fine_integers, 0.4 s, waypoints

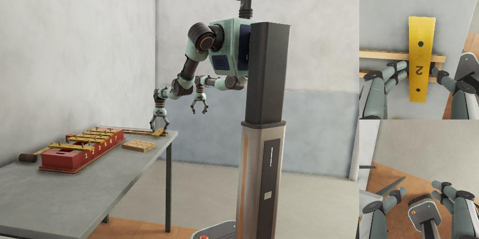R 645 -169 880, 12 -7 -99, -35 -94 3, 51, tips 0 -35 146, 12 33 146, -12 33 147. L 597 179 797, 1 2 -100, -68 -73 -3, 52, tips 0 35 146, 12 -33 147, -12 -33 147. Base. Camera -965 973 1222, 84 -51 -20, -52 -86 2
64528,-16878,87999,30346,-5439,2045,5147,0,-3524,14560,1152,3329,14646,-1151,3337,14651,59668,17944,79664,-28981,11423,-17,5155,0,3534,14584,1152,-3339,14650,-1151,-3324,14693,0,0,0

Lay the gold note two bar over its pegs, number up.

64480,-16883,88043,30349,-5440,2048,5160,0,-3494,14556,1151,3321,14652,-1152,3322,14655,59694,17987,78572,-28978,11414,-54,5188,0,3540,14576,1152,-3342,14653,-1151,-3361,14698,1,7,-1
